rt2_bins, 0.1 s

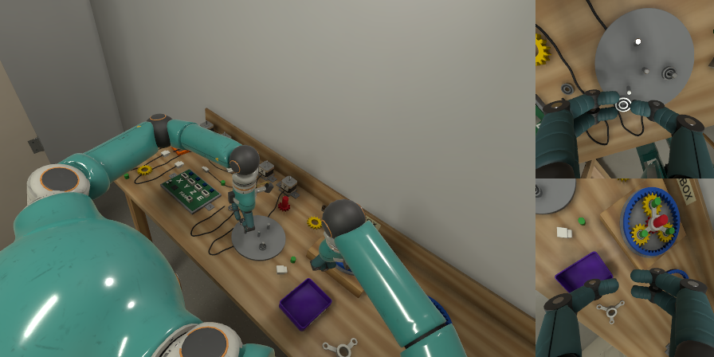R 463 -251 143, 33 -1 -94, 79 -55 28, 14, tips 0 -16 129, 12 15 130, -12 15 130. L 443 38 51, 2 -2 -100, -43 -90 1, 13, tips 0 15 129, 12 -14 130, -12 -16 130. Base. Camera 11 -365 782, 58 45 -68, 67 -73 9

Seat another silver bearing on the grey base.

0 128 128 128 128 128 128 227 128 128 128 128 128 128 128 128 128 128 127 128 128 129 128 255 128 128 128 128 128 128 128 128 128 128 128 128
